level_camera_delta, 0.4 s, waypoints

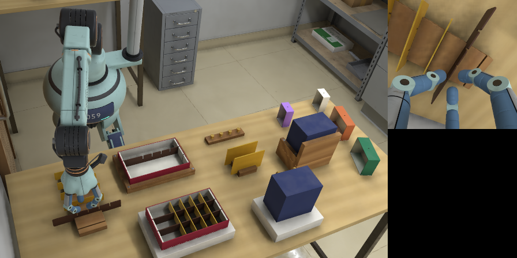R -221 997 731, 1 100 0, 43 0 -90, 21, tips 0 -19 146, 15 9 146, -16 9 146. Camera 1067, 7 68 73, 100 -10 0

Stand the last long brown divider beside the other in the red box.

R498504497499500500499t500499500i499500500m500500500
